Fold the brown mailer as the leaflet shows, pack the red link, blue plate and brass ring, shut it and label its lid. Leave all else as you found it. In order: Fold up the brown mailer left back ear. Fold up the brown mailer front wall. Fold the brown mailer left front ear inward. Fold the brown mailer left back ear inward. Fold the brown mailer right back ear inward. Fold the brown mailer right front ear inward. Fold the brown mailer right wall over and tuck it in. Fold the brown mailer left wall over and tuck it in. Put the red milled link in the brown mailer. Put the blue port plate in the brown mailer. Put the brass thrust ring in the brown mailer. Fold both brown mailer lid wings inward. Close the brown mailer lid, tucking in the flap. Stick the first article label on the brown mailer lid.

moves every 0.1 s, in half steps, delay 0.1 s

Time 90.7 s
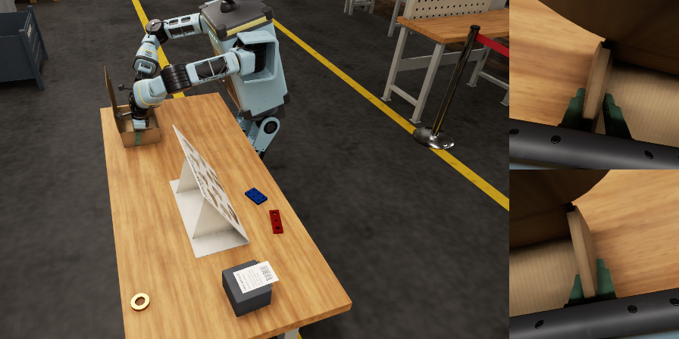C538 R350749666463592487467500594009e377665742 L371749612480598494467499594025e430652574

L501502486498500502500
L499500490
hold
hold
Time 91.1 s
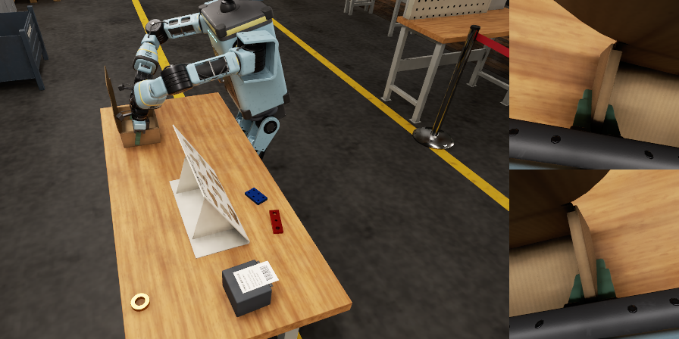C538 R350749666463592487467500594009e377665742 L371749610479598493467500594009e431652572

L495506490495498512508e506510492
L491512490491498525500e511522485
L489518491490500529508e509526489
L494524492489498525500
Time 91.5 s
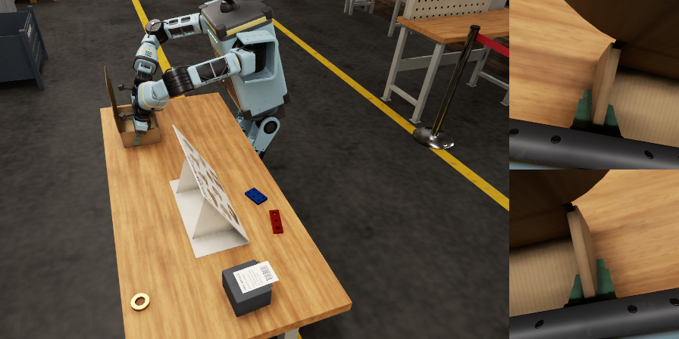C538 R350749666463592487467500594009e377665742 L370750609468594489467500594010e433653571

L498530496495498514500
L504540496
L506542496
L504542496496500506500
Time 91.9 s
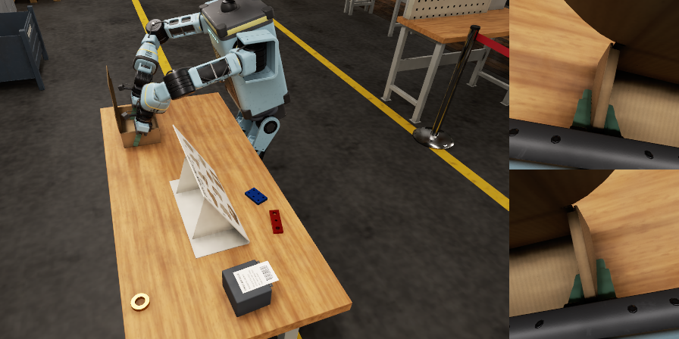C538 R350749666463592487467500594009e377665742 L369750609463592487467499594010e433655570

L504540496
hold
hold
R500506500498500508521 L504520496496500506520
R502492500498500506523 L506496498496500504522
